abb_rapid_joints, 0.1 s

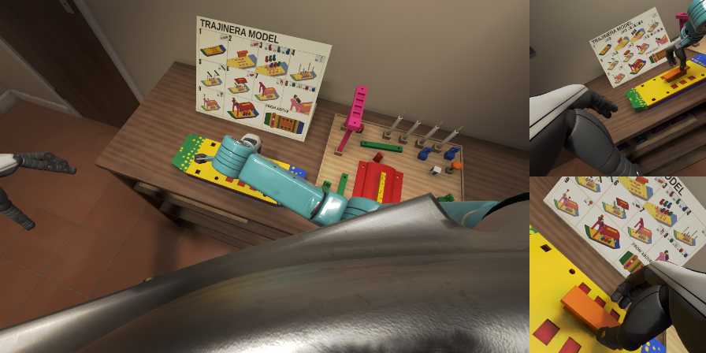R joints 18 0 -44 89 -25 -92 77, 435 -80 90, 1 1 -100, 81 -59 0, 41, tips 15 19 125, 21 75 125, 4 75 125. L joints 2 53 8 112 83 -77 -12, 375 327 263, -16 -25 -96, -84 54 0, 96, tips 15 12 123, 21 -106 124, 4 -106 125. Torso joints 465. Base. Head -17 63. Camera 87 -18 681, 43 -13 -89, -30 -96 0
T_ROB_R: MoveAbsJ [18.3,0.5,-43.6,89.2,-24.8,-92.5,76.8], vmax, fine, tool0;
T_ROB_R: g_MoveTo 41.1;
T_ROB_R: Set_thumb [15.1,18.7,124.5];
T_ROB_R: Set_index [21.1,74.6,125.4];
T_ROB_R: Set_middle [3.7,75.0,125.1];
T_ROB_L: MoveAbsJ [1.5,53.4,8.3,112.5,82.8,-77.3,-11.6], vmax, fine, tool0;
T_ROB_L: g_MoveTo 96.0;
T_ROB_L: Set_thumb [15.2,12.0,123.1];
T_ROB_L: Set_index [21.2,-105.7,124.2];
T_ROB_L: Set_middle [4.1,-106.2,125.3];
Set_torso [464.5];
Set_base [0.0,0.0,0.0];
Set_head [-17.2,63.0];

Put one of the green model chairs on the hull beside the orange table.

T_ROB_R: MoveAbsJ [13.1,6.0,-41.5,98.9,-25.4,-95.5,76.2], vmax, fine, tool0;
T_ROB_R: g_MoveTo 40.9;
T_ROB_R: Set_thumb [15.0,19.0,124.5];
T_ROB_R: Set_index [21.1,75.2,125.3];
Set_base [-0.2,-0.2,0.0];
Set_head [-17.1,62.8];
